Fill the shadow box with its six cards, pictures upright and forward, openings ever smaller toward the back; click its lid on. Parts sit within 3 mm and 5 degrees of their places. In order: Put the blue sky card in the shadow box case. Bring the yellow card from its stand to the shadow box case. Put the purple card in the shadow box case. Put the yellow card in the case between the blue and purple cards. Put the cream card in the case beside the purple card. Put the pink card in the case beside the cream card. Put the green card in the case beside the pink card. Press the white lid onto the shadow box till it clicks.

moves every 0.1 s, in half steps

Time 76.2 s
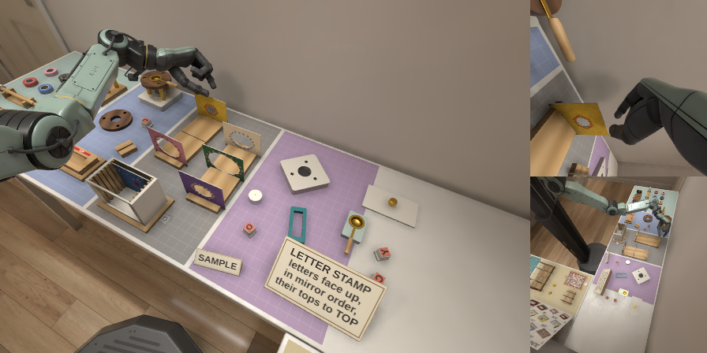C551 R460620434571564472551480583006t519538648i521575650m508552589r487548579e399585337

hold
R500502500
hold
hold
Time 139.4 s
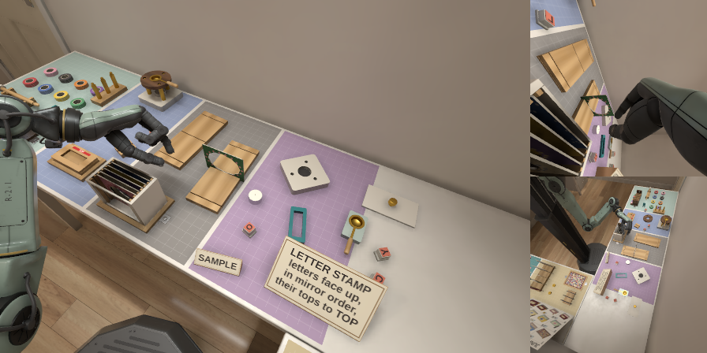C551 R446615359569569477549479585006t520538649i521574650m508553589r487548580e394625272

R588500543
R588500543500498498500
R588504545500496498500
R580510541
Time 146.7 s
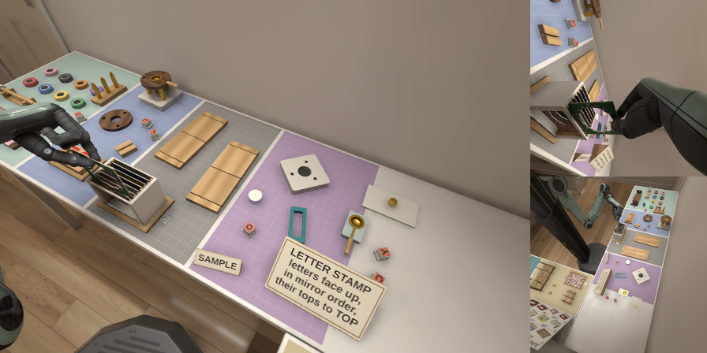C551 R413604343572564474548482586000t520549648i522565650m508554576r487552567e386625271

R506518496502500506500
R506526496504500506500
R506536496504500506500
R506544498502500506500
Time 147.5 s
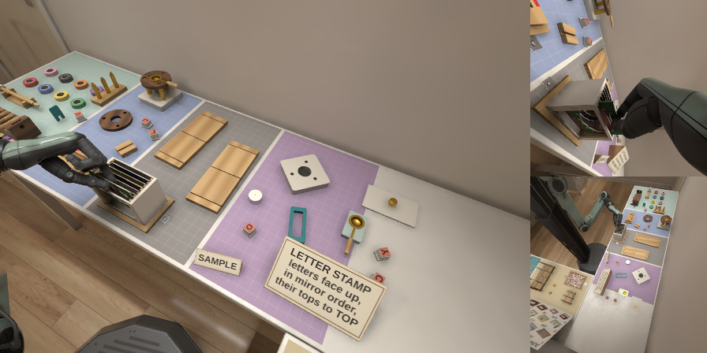C551 R415621342568569476549482585000t520549648i522565650m508554576r487552567e392627259

R500518500t500499500i500501500
hold
R500502500t501499500i500501500
hold
Rt501496500i499503500
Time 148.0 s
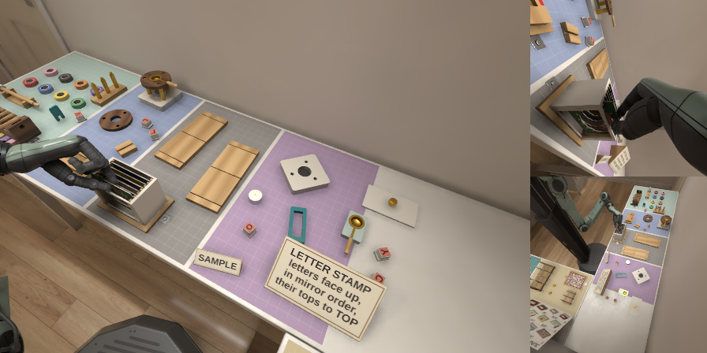C551 R415622342568569476549482585000t519548648i522567650m508554576r487552567e392627258

Rt501490501i499507500m500499503r500498503
Rt501488501i499508500m500500505r500497507
Rt502488501i500504500m500499509r500497508
Rt503490501i500501500m500499507r500499507
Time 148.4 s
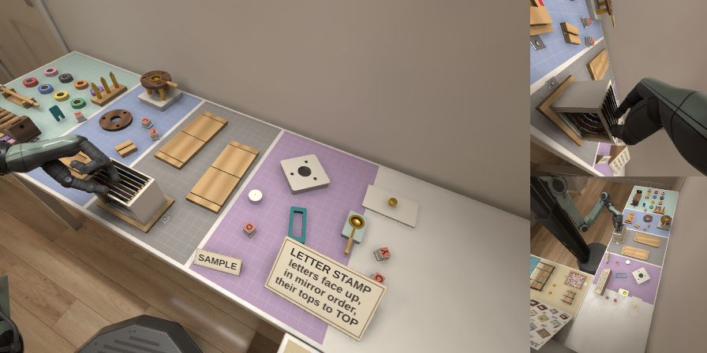C551 R415622342568569476549482585006t517539648i521575650m508553583r487549575e392627258

Rt504492501m500501505r500499505
Rm500500503
Rm500500503r500500502
Rt505496502
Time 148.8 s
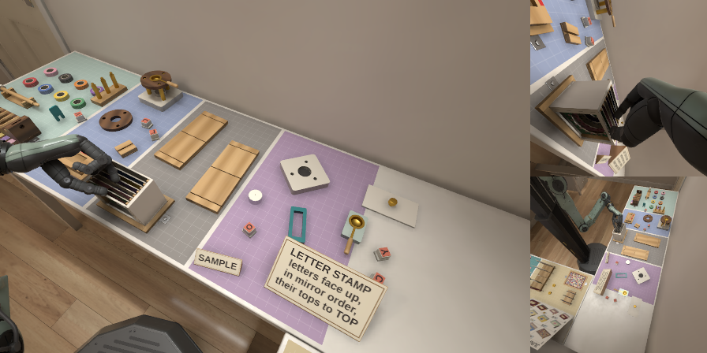C551 R415622342568569476549482585009t518536648i521574650m508552588r487548579e392627258

Rm500500502
R500498498
R502494500t506497501
R502486500t505498501
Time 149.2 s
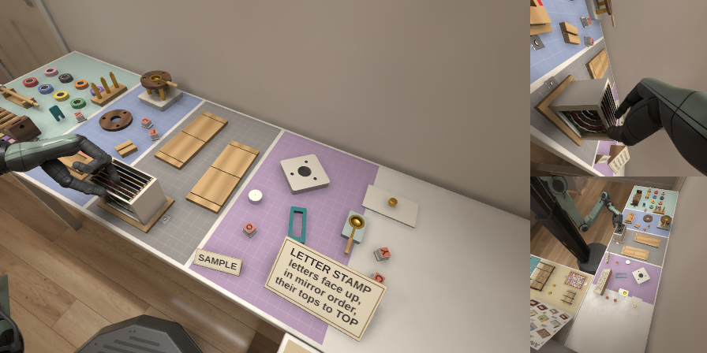C551 R415621342568569476549482585011t523533649i521574650m508552589r487549579e392627259

R510476499t498500500i499504500
R534470501t497497499i499507500
R560470503498498500500t497495499i499509500
R585482503498496500500
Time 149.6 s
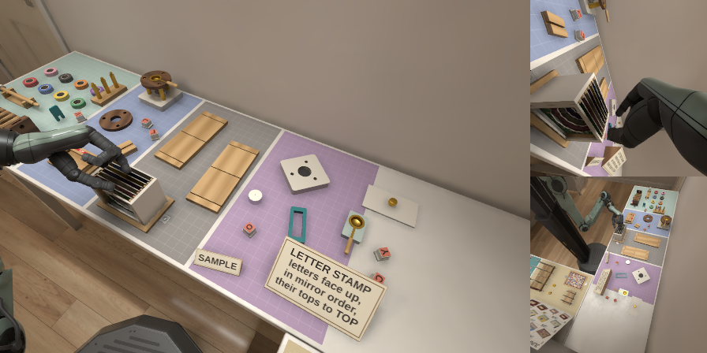C551 R424615342568569476548483586018t520530649i520582650m508553589r487549579e392627260

R597496504
R601502504500496498500
R601504504498494498500
R601504504
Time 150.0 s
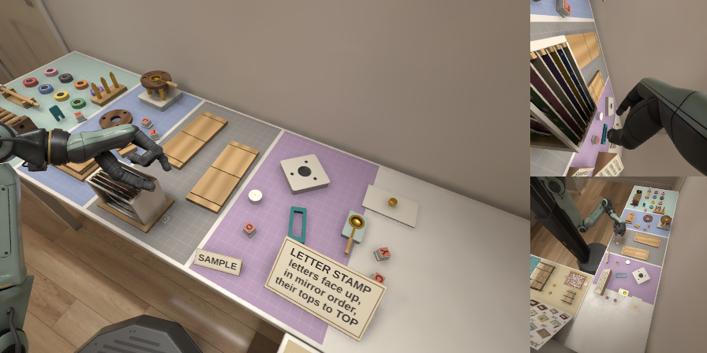C551 R446616343568569476546484587021t520528649i520584650m508553589r487549579e393627258

R601504504500496498500
R601504504500494498500
R601504504500494498500
R601504504498496498500
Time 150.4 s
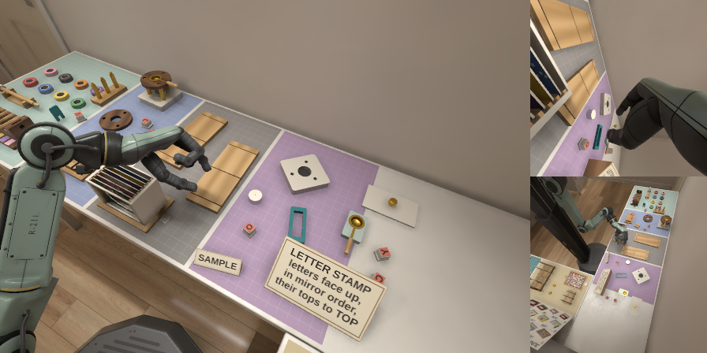C551 R469616344569568477543485589021t520528649i520584650m508553589r487549579e395627260

R601502506498496498500
R601504506500494500500
R601504504500494500500
R603504503500496498500
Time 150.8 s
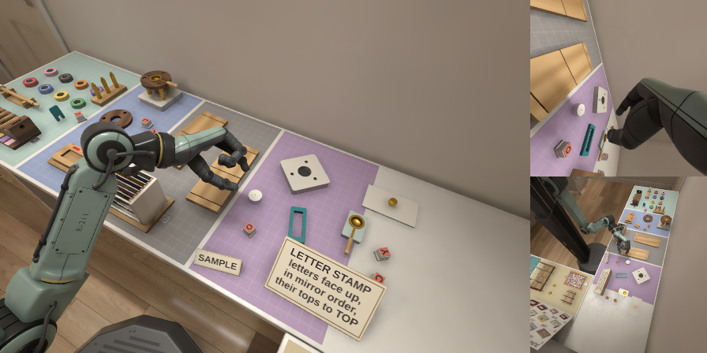C551 R491617345570568479541487590021t520528649i520584650m508553589r487549579e401626267

R601504504498496498500
R601504506498496498500
R601504506500494498500
R601504506500494500500
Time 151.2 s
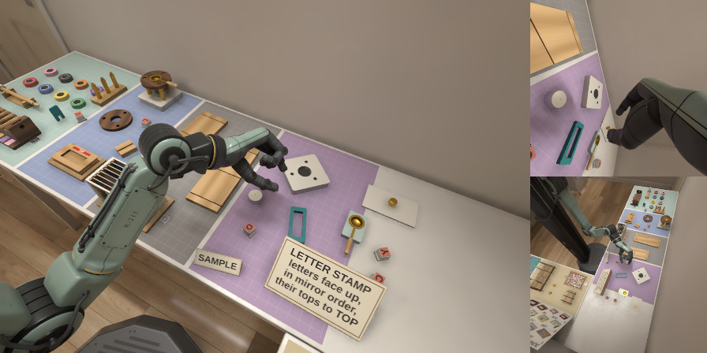C551 R513618346571568480538487592021t520528649i520584650m508553589r487549579e411623274

R603504503498496500500
R601504504498496500500
R601504506498496500500
R601504506500494498500
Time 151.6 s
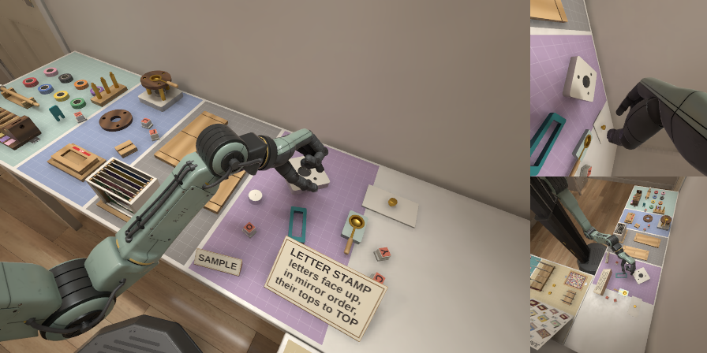C551 R536618347571568480536489593021t520528649i520584650m508553589r487549579e425619280

R601504506500494498500
R601504506
R601504506498496500500
R599504506498494500500
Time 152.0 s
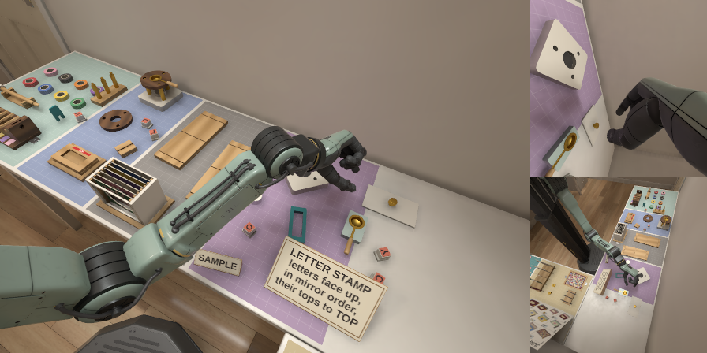C551 R558619348572567481533491594021t520528649i520584650m508553589r487549579e440611285

R599504506
R601504506500496500500
R597504506498494500500
R583512503
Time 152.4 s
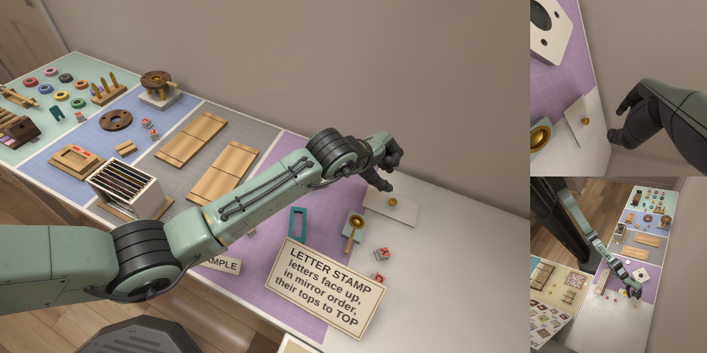C551 R577620348572567482531492595021t520528649i520584650m508553589r487549579e456598289

R569520504500496498500
R558528503500496498500
R543546504
R528562504500498500500
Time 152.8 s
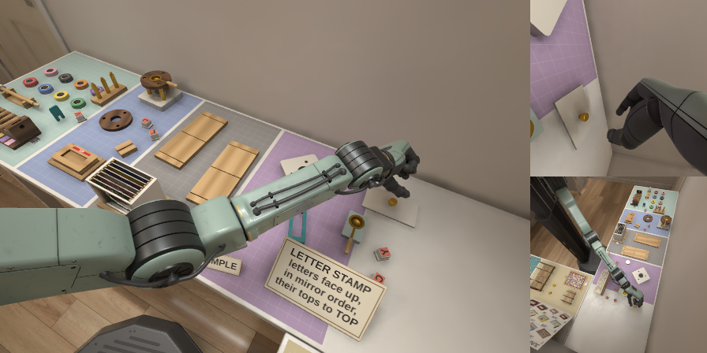C551 R591628349573567483529492595021t520528649i520584650m508553589r487549579e466587290

R512558503
R502540502
R496522502
hold
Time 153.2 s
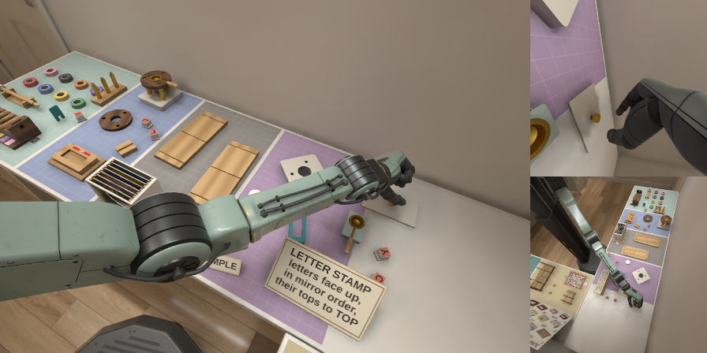C551 R592635349573567484528492596021t520528649i520584650m508553589r487549579e469584291

hold
hold
R500502500
R500510500
R500520500e500518500
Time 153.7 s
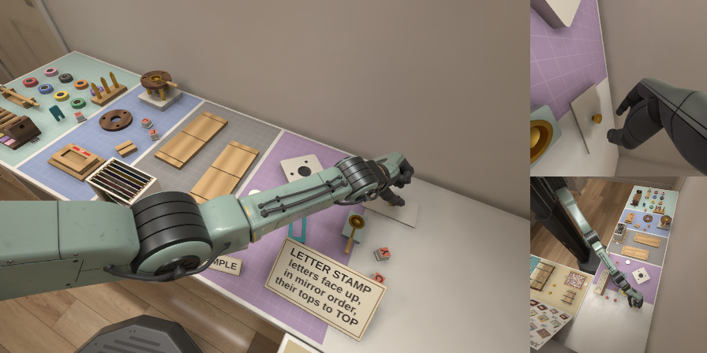C551 R592637349573567484528492596021t520528649i520584650m508553589r487549579e469583291

R500526500e498534498
R498522500e498528498
Re500508500
hold
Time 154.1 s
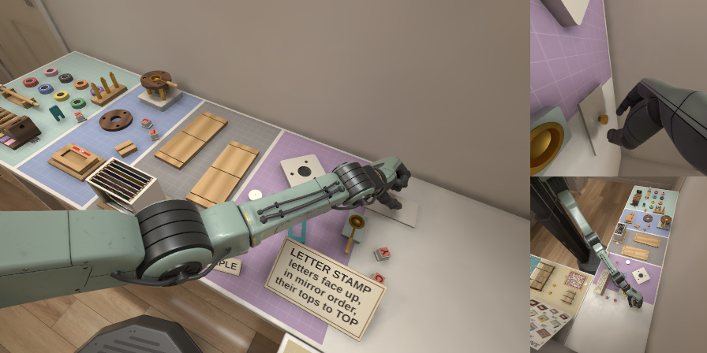C551 R592640349573567484528492596021t520528649i520584650m508553589r487549579e468588291

hold
hold
R500510502
R498518502t500502500i500499500
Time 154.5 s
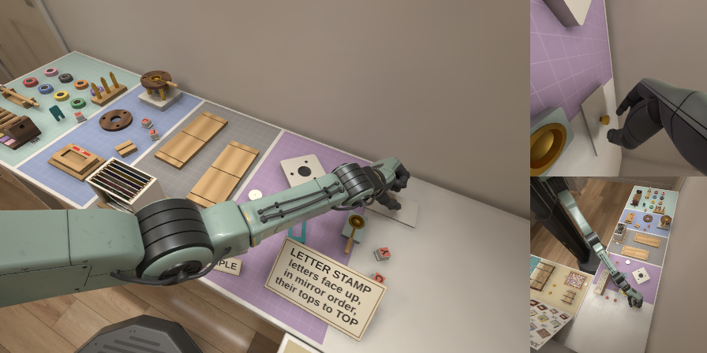C551 R592642350573567484528492596021t520528649i520584650m508553589r487549579e469588291

R496522502t500505500i500495500
R498524500
R500522500500498500500t499504500i500495500
R500516500t500504500i501495500
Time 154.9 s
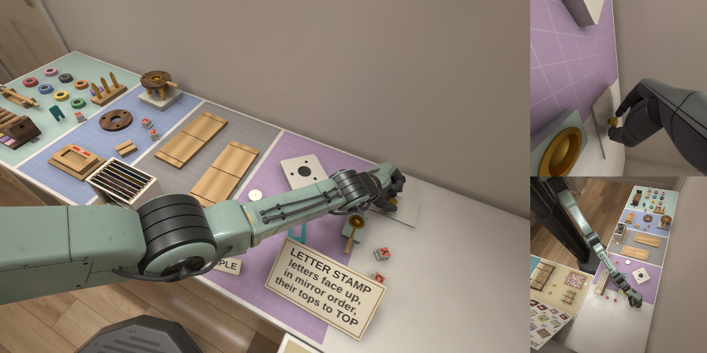C551 R592647350573567484527492596013t519534649i520578650m508553589r487549579e470586292

Ri501495500
Rt500504500i501495500
Rt500504500i500495500
R500500500t500504500i499500500
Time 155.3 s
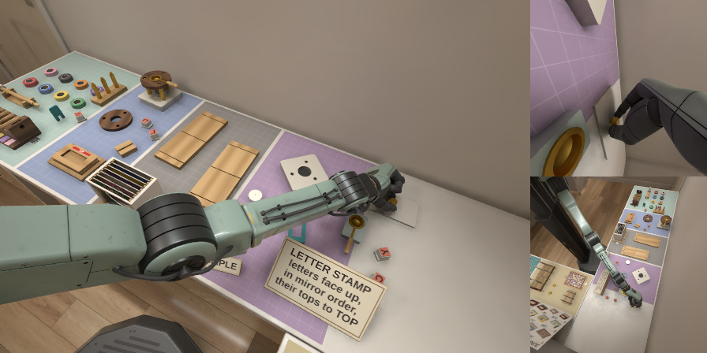C551 R592647350573567484527492596007t520537649i521574651m508553589r487549579e470586292

Rt500504499i500495498
Rt501513496i502485495m500500497r500500497
R500498500t502522492i504476491m500500496r500500496
R498484500t502523492i504476491
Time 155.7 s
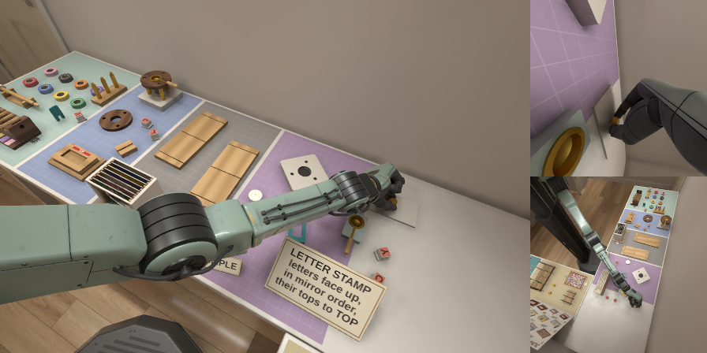C551 R592647350573567484527493596005t520539648i521572650m508553586r487549576e470585292

R498466500t502524492i504476491m500500496r500500497
R498442500m500500496r500500497
R496422500t503524491m500500496r500500497
R486414499m500500496r500501497
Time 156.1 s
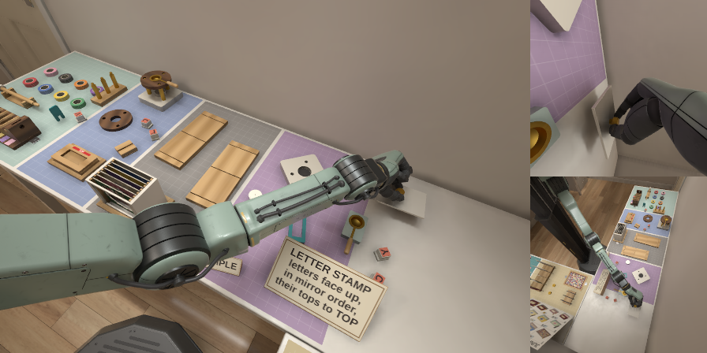C551 R591633350573567485527492596005t519539648i521572650m508553581r487549573e467590291

R472418498m500500496r500501497
R458428500
R444442501m500501497r500501497
R434456500
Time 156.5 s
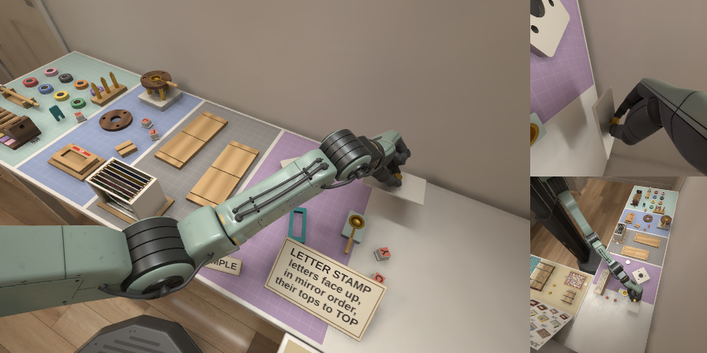C551 R580619350573567485527492596005t519539648i521572650m509554577r487550569e461598289

R418470501
R404482500m500500499r500501499
R396494501
R394498501
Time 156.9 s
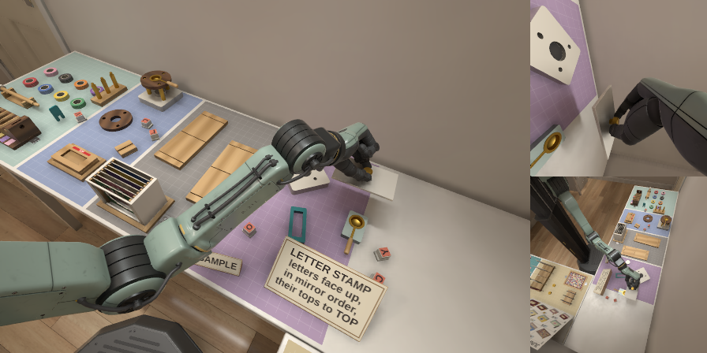C551 R560615349573567485527492596005t519539648i521572650m509554576r487551568e448609287

R394502501
R394502501
R394502501
R394502501
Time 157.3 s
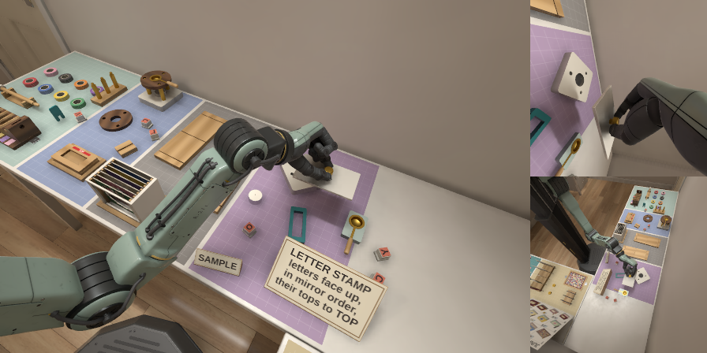C551 R536615349573566485527492596005t519539648i521572650m509554576r487551568e433619284

R394502501
R394502501
R392502501
R392502501
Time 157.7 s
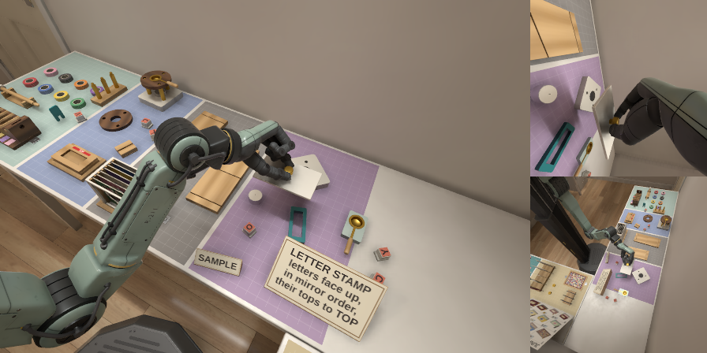C551 R513615349573566485527492596005t519539648i521572650m509554576r487551568e418625279

R394502501
R394502501
R394502501
R394502501
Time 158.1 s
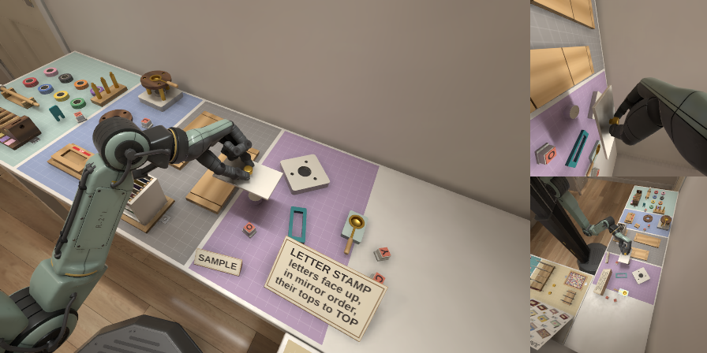C551 R490615349573566485527492596005t519539648i521572650m509554576r487551568e406629272

R394502501
R394502501
R394502501
R392502501
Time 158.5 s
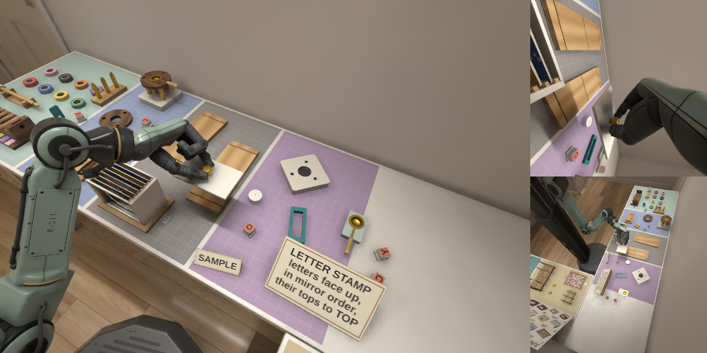C551 R466615348573566485527492596005t519539648i521572650m509554576r487551568e398631266

R392502503
R394502503
R394502501
R392502501498502502500
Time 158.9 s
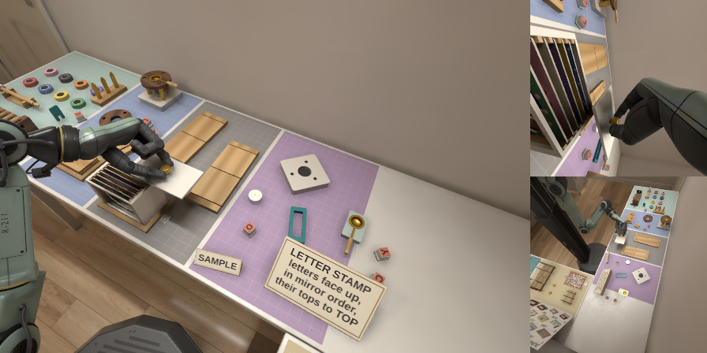C551 R443615348573567485528492596005t519539648i521572650m509554576r487551568e394631261

R392502501
R396502503
R410502504
R428502502
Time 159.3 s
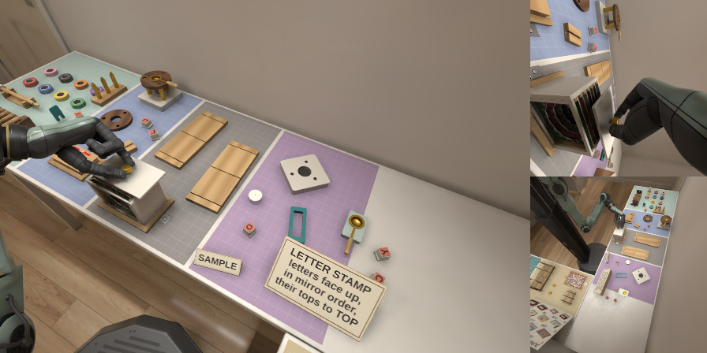C551 R422615348573567484528492596005t519539648i521572650m509554576r487551568e392631263

R454508502
R478512502
R494510502
R498506502
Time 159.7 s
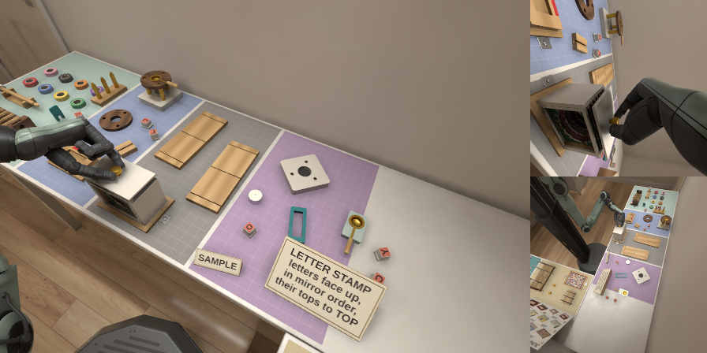C551 R418617348573567484528492596005t519539648i521572650m509554576r487551568e391631263

hold
hold
R500500500
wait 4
R498506500502500498500
